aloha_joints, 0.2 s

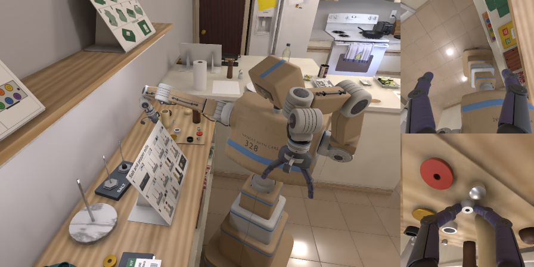R joints -55 117 -84 61 58 50 -104, 6 -720 25, -31 18 -93, -51 -86 0, 19, tips 0 -17 146, 0 18 146. L joints 159 -5 -142 73 -72 79 -124, 378 157 341, 0 0 -100, 0 -100 0, 126, tips 0 75 146, 0 -74 147. Torso joints 463. Base. Camera 984 223 902, -69 -45 -56, -55 84 1
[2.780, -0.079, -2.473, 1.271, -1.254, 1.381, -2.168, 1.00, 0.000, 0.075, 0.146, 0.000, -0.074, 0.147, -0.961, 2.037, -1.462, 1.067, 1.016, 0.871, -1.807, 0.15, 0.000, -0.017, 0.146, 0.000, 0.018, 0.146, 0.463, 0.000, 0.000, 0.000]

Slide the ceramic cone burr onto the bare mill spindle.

[2.780, -0.079, -2.473, 1.272, -1.254, 1.381, -2.168, 1.00, 0.000, 0.075, 0.146, 0.000, -0.074, 0.147, -0.939, 2.043, -1.486, 1.069, 1.026, 0.877, -1.806, 0.03, 0.000, -0.014, 0.144, 0.000, 0.012, 0.144, 0.463, 0.000, 0.000, 0.000]
